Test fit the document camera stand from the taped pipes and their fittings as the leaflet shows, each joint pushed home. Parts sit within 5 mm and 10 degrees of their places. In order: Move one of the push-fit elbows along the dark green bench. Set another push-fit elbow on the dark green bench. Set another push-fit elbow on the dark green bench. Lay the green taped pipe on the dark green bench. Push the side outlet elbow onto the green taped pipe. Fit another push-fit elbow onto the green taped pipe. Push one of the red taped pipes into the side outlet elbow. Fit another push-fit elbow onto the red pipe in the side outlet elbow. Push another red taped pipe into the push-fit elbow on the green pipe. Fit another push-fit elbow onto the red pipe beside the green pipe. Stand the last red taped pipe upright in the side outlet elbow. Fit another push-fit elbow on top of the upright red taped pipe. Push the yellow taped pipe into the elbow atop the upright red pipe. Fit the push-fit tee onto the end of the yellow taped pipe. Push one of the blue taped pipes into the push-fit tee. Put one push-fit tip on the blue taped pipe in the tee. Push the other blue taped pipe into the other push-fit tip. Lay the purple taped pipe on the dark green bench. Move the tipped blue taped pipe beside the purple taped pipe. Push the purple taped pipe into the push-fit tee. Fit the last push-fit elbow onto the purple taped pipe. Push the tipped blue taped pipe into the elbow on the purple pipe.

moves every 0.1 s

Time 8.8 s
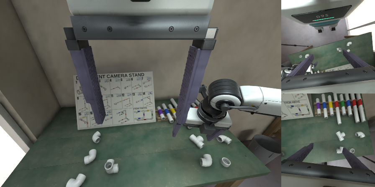C531 R553596327504595530599500485128e617529273 L499531286500600500400500500128e427478270 E500531

R501500500 L501500500 B507500459
B508499452
R501500500 B509499445
B511500439
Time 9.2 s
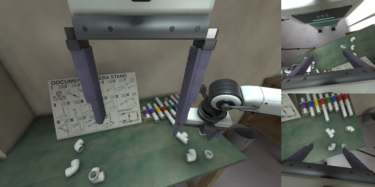C531 R553596327504595530599500485128e617529273 L500531286500600500400500500128e427478270 E500531

B512500434
R500500500 B512499430
L501500500 B513499426
R501500499 B514499423
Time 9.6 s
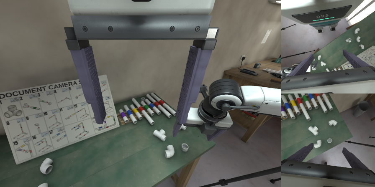C531 R553596327504595530599500485128e617529273 L500531286500600500400500500128e427478270 E500531

B514499421
B514499421
B514499421
B513499421
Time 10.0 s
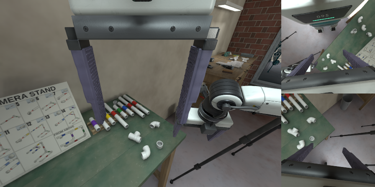C531 R553596327504595530599500485128e617529273 L500531286500600500400500500128e428478270 E500531

B513499423
B513499426
B512499430
B511499435
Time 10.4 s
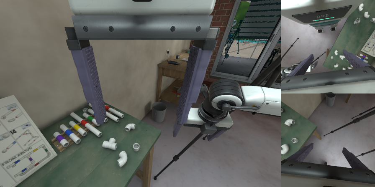C531 R553596327504595530599500485128e619529270 L500531286500600500400500500128e429478273 E500531

B511499440
B510500446
B508500453
R499500500 L499500500 B507500460
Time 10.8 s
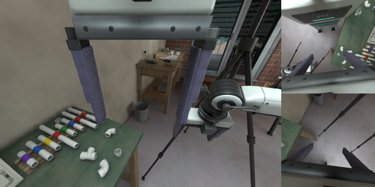C531 R553596327504595530599500485128e617529273 L500532286500600500400500500128e428478270 E500531

B506500468
B504500476
L499500500 B502500484
R499500500
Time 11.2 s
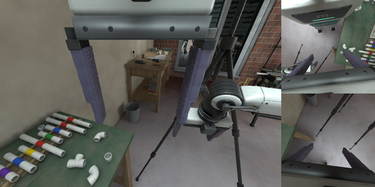C531 R553596327504595530599500485128e617529273 L499531286500600500400500500128e427478270 E500531

B501500502
B502500509
B503500517
B503500524
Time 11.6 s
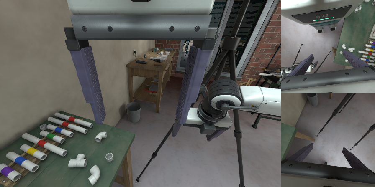C531 R552596327504595530599500485128e617529273 L499531286500600500400500500128e427478270 E500531

R499499500 L499500500 B504500531
B505500538
R499500501 B506500544
B507500550
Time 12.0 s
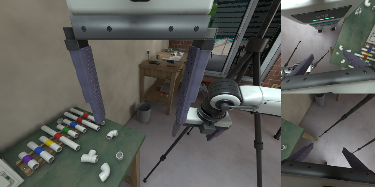C531 R552596327504595530599500485128e617529274 L499531286500600500400500500128e427478270 E500531

B508500556
L499500500 B509501562
B510501566
R499500500 B510501570
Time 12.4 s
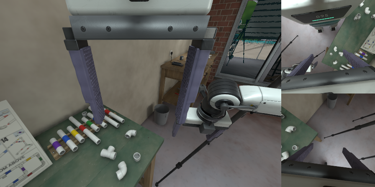C531 R552596327504595530599500485128e617529274 L499531286500600500400500500128e427478270 E500531

B510500573
B511500576
B511501579
B511501580
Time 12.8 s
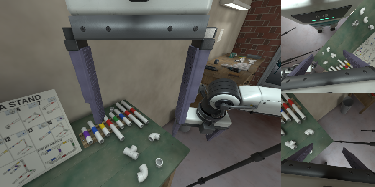C531 R552596327504595530599500485128e616529274 L499531286500600500400500500128e427478270 E500531

B511501581
B512501581
R500500500 B512501581
B511501580
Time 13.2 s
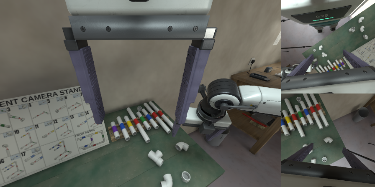C531 R552596327504595530599500485128e616529274 L499531286500600500400500500128e427478270 E500531

B510501578
B510501575
B510500572
B510500568
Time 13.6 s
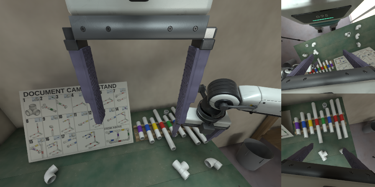C531 R552596327504595530599500485128e617529274 L499531286500600500400500500128e427478270 E500531

B509501563
B508501559
B508500554
B507500547
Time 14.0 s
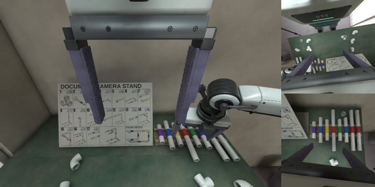C531 R552596327504595530599500485128e617529274 L499531286500600500400500500128e427478270 E500531

R501500500 B506500541
B505500535
B504500528
R501500500 L501500500 B503500520
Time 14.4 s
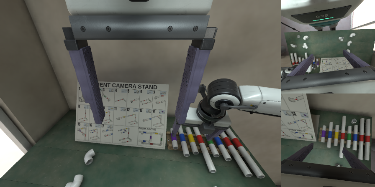C531 R552596327504595530599500485128e617529274 L499531286500600500400500500128e427478270 E500531

B502500513
R501500499
hold
hold
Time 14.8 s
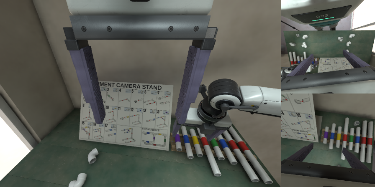C531 R552596327504595530599500485128e617529273 L499531286500600500400500500128e427478270 E500531

hold
hold
B497500502
B487500508
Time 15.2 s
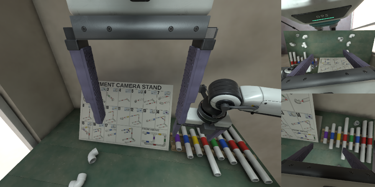C531 R552596327504595530599500485128e617529273 L499532286500600500400500500128e427478270 E500531

B471500518
B457499527
B451498531
R499499499 B453499529
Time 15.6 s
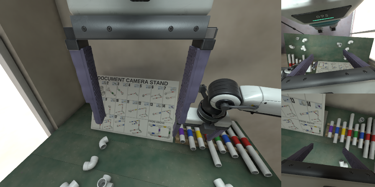C531 R552596327504595530599500485128e617529274 L499531286500600500400500500128e427478271 E500531

B461499524
B475499516
R501501501
hold
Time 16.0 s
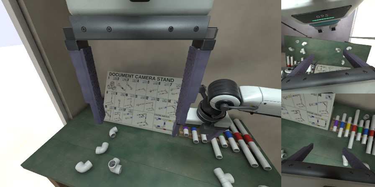C531 R552596328504595530599500485128e617529275 L499531286500600501400500500128e427478271 E500531

hold
hold
hold
hold
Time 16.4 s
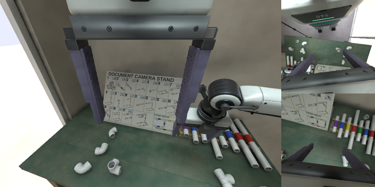C531 R552596327504595530599500485128e617529274 L499531286500600500400500500128e427478271 E500531

hold
E499502
E494508
E489514
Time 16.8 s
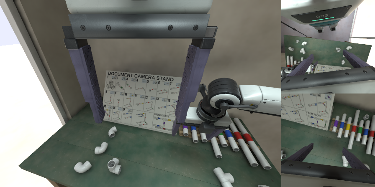C531 R552596328504595530599500486128e616529274 L499531286500600500400500500128e427478270 E500532

E489513
hold
hold
hold
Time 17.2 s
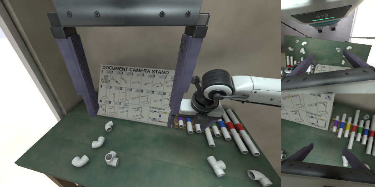C534 R548595330503595530599500490128e615528279 L497530287500600500400500496128e425477268 E497534

hold
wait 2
R507503503501500500460 L498506504500500500460
R517507507503501499460 L495513508501499500460
R529512511506502499460 L490524515501498501460
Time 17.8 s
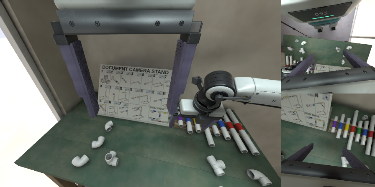C534 R551596332504595532599500489128e617529277 L496533289500600501400500495128e424478269 E497534

R539514515508502499500 L486534522502498501500
R544516517508503499460 L485540525502498501500e486513510
R544517518508503498460 L484542527503497501460e488513509
R544517518509503498468 L483542527504496501460e489513509
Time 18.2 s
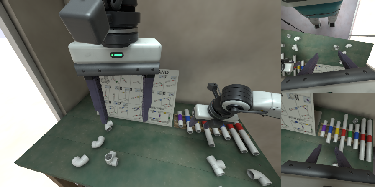C534 R570603339507590543599500485048e626534266 L489550299498600504400499491074e419484273 E497534

R545517517509503499500 L483542527505496502474
R545517517509502499500 L483541528507494502500
R545517517509502498500 L483541528508492503500
R544516518509503498500 L482541528509491503500e500508506
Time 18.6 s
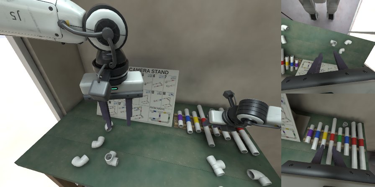C534 R590611346510583554598500482036e631538255 L481569312494599512402497482048e416490278 E497534

R543516517509503498500 L482542528510491503500e504506506
R534513513507502499500 L482541528511490504500
R523508508505502499500 L482541528511490504500
R512504504 L482541529511490504500
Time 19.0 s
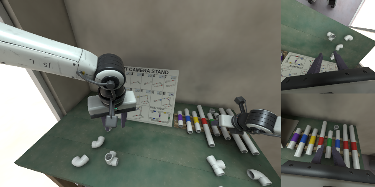C534 R605617352514577562598500478036e633540250 L473588324486595526406495467048e418493282 E497534

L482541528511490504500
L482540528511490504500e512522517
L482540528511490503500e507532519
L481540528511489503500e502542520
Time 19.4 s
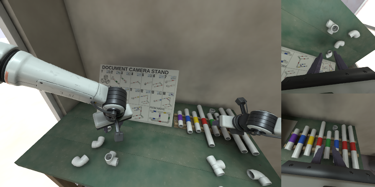C534 R606617352515577562597500478036e633540250 L465606337475589538412496452048e423504289 E497534

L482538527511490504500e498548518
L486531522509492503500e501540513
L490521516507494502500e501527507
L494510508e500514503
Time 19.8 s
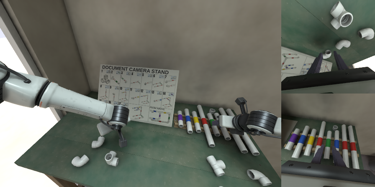C534 R606617352515577562597500478036e633540250 L459620347466582546419500441048e424521295 E497534

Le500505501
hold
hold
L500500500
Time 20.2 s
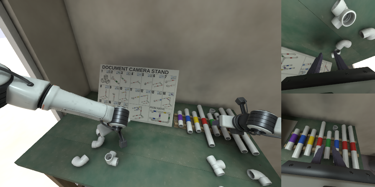C534 R606617352515577562597500478036e633540250 L458621347466582546420500441048e424522295 E497534

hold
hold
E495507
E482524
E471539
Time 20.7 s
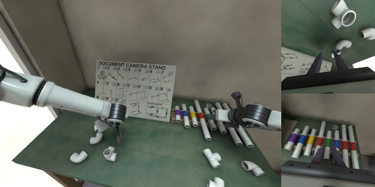C537 R601616357512577563598500482036e632539256 L454619346464582545422500437048e421521293 E495537

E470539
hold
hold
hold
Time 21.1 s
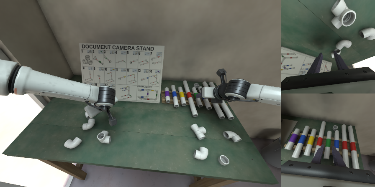C544 R589613367506577564600500490036e629537269 L444617343460582541428500431048e416518287 E490544

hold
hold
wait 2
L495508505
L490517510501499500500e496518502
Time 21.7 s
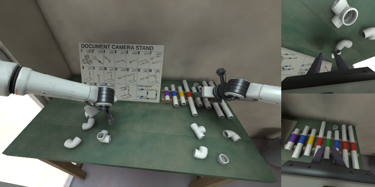C544 R589613367506577564600500491036e629537269 L442620345460582541428500430048e415519288 E490544

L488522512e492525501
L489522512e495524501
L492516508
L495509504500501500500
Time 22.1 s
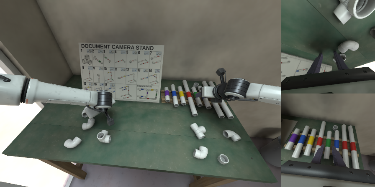C544 R589613367506577564600500491036e629537269 L438627349460582541429500430048e413528288 E490544

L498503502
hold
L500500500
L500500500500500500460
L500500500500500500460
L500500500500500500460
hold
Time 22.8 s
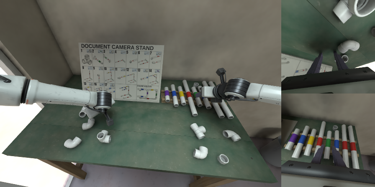C544 R589613367506577564600500491036e629537269 L437628349460582542428500430048e413529288 E490544

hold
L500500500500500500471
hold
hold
